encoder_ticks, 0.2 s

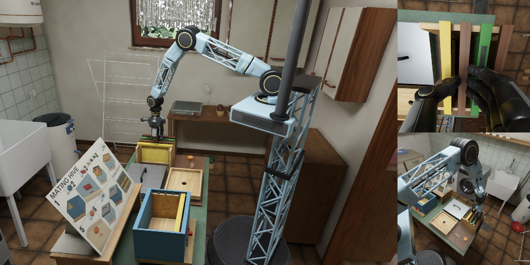R joints -19 65 -7 91 16 25 61, 736 170 189, 0 1 -100, 50 -86 -1, 9, tips 0 -18 176, 30 15 178, 0 15 178, -30 15 178. Torso joints 832. Camera -323 1296 1012, 48 -76 -45, -83 -56 6
1833,2785,1971,3087,2225,2332,2747,9,0,-18,176,30,15,178,0,15,178,-30,15,178,832

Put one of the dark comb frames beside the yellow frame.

1833,2784,1971,3088,2225,2333,2747,9,0,-18,176,30,15,178,0,15,178,-30,15,178,832
